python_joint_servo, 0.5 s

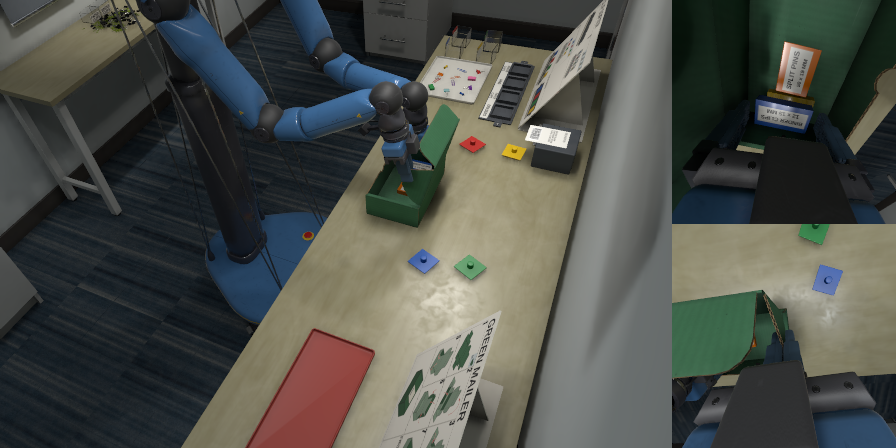R joints -11 25 91 -1 -102 6, 611 -119 1002, 23 3 -97, 7 -100 -1, 6. L joints -17 23 72 -1 -91 -72, 570 68 878, 7 0 -100, -100 -1 -7, 94. Torso joints 765. Base. Camera 969 -1069 1923, -36 58 -73, 89 44 -8
right.servo_j([-0.186, 0.434, 1.586, -0.014, -1.786, 0.111])
right.gripper.move(0.006)
left.servo_j([-0.304, 0.405, 1.254, -0.023, -1.591, -1.254])
left.gripper.move(0.094)
torso.move(0.765)
base.move(0.000, 0.000, 0.000)

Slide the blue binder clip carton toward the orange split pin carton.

right.servo_j([-0.187, 0.433, 1.578, -0.018, -1.783, 0.112])
right.gripper.move(0.003)
left.servo_j([-0.302, 0.422, 1.175, -0.023, -1.529, -1.255])
